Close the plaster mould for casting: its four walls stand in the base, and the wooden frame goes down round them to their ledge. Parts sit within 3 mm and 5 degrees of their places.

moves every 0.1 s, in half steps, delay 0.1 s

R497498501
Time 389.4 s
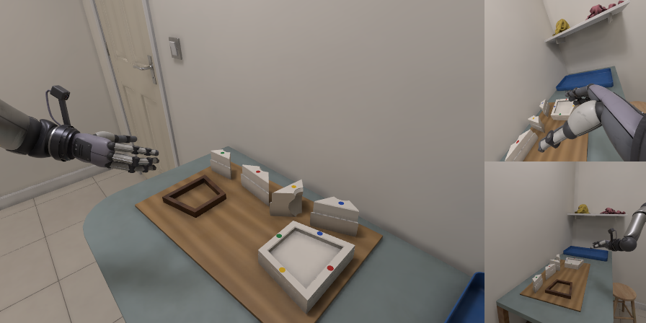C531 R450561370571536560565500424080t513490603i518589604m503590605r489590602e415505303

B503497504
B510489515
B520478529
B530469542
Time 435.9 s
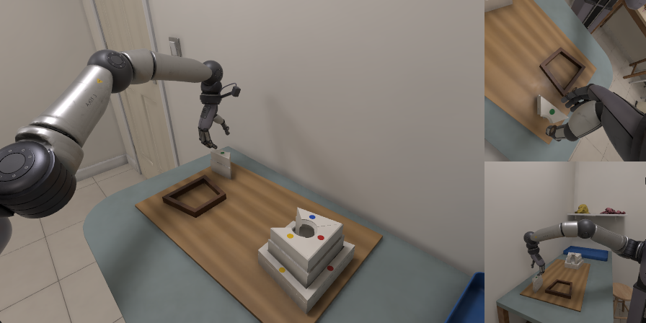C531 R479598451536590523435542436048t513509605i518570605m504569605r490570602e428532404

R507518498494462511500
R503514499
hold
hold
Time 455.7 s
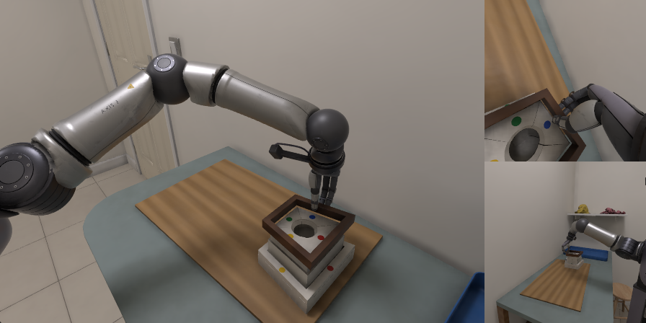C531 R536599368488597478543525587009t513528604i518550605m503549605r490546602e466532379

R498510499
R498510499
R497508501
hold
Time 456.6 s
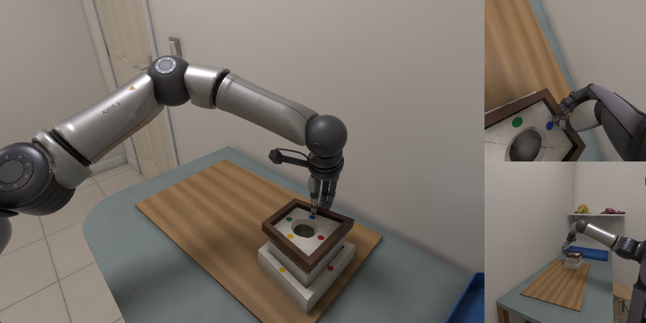C531 R536601368488597478543525587009t513528604i518550605m503549605r490546602e466533380

R498496499t500498500i500502500m500502500r500502500
Rt500498500i500503500m500503500r500503500
Rt500497500i500504500m500505500r500505500
R497494501t500493499i500508500m500509500r500512500
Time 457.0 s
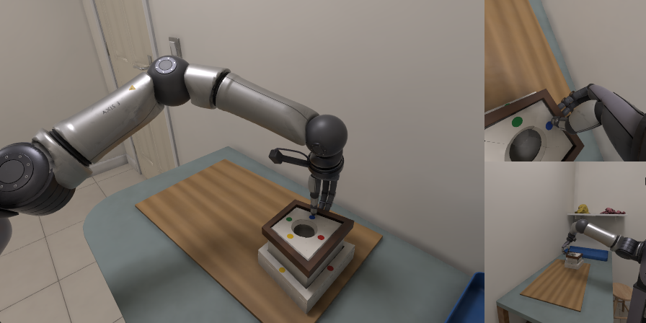C531 R536601368488597478543525587014t513525605i518552605m503551605r490548602e466533380

R494480500501500498500t500486500i500515500m500516500r500516500
R484462497504500493500t500482500i500519500m500519500r500520500
R463446492511498480500m500515500r500514500
R439436486517498468500r500511500
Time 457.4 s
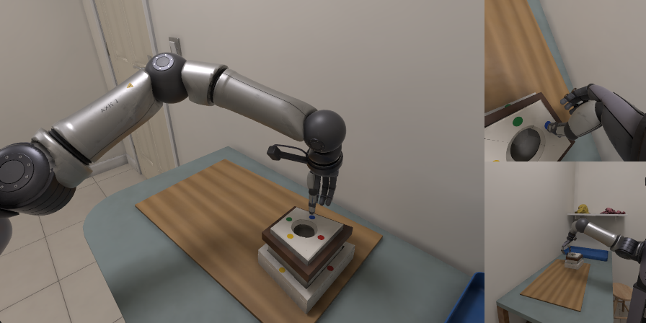C531 R535598368490597479544523587045t513511605i518569606m503568605r490566602e465531380

R420432481522496459500
R410430480526496454500
R410432478526496454500
R414436480525496456500
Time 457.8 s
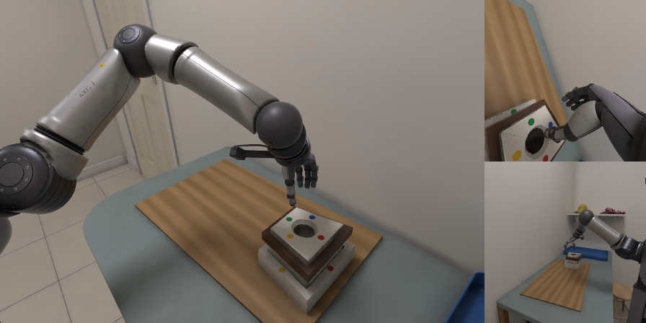C531 R524587365513599492544501590056t513505605i518573605m503573605r490573602e454520384

R422444480522498459500
R434452484520498465500
R447464488515498473500
R461472491511498480500
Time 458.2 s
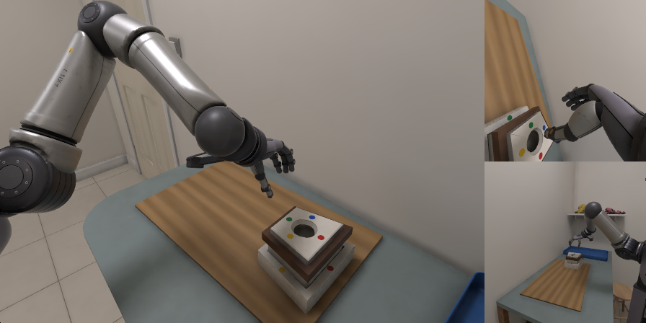C531 R513578363535594505541480589056t513505605i518573605m503573605r490574602e442510383

R474482495506498487500
R486490497
hold
hold
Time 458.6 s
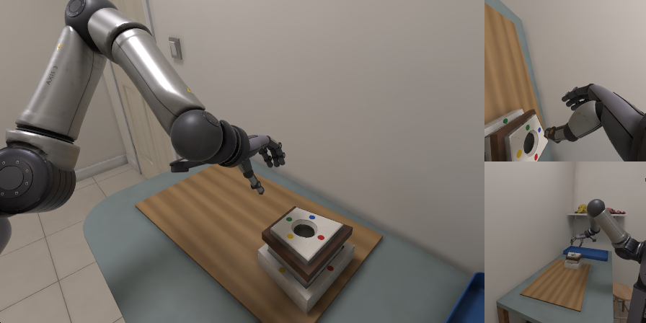C531 R509575362542591509538474588056t513505605i518573605m503573605r490574602e438507382

hold
hold
hold
hold
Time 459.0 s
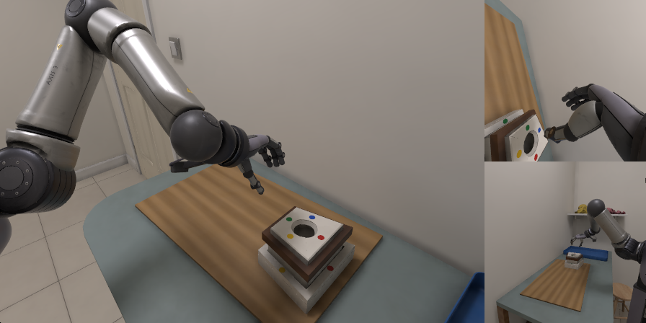C531 R509575362541591509538474588056t513505605i518573605m503573605r490574602e438507382

hold
hold
hold
hold
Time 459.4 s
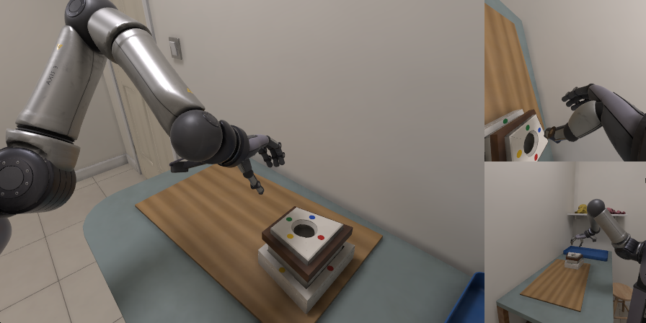C531 R509575362541591509538474588056t513505605i518573605m503573605r490574602e438507382

done
